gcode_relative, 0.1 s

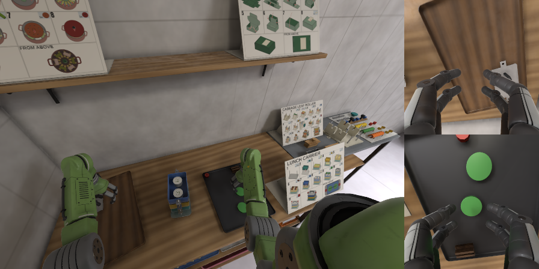R 479 -390 914, 0 0 -100, 17 99 0, 56, tips 18 -36 146, 18 36 146, -18 36 146, -18 -36 147. L 589 289 1000, 0 0 -100, 15 99 0, 40, tips 18 28 146, 18 -28 146, -18 -28 147, -18 28 147. Base. Camera 115 -28 1692, 72 -25 -65, -32 -95 0

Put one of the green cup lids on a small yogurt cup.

T1 G91 G1 X-0.6 Y-0.4 Z-8.8 A0.0 B0.0 C0.0 S55.8
T2 G91 G1 X0.0 Y0.0 Z0.0 A0.0 B0.0 C0.0 S40.1
